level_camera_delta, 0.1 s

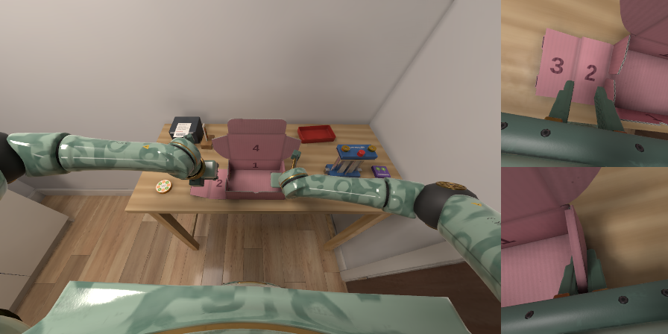R 125 566 374, 2 79 61, 100 -1 -2, 9. L -144 493 329, 7 92 37, 100 -6 -3, 30. Base. Head 2 53. Camera 1410, 0 80 60, 100 0 0

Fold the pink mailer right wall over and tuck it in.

R500502500501500500492 L445507521477502490470 B500500500
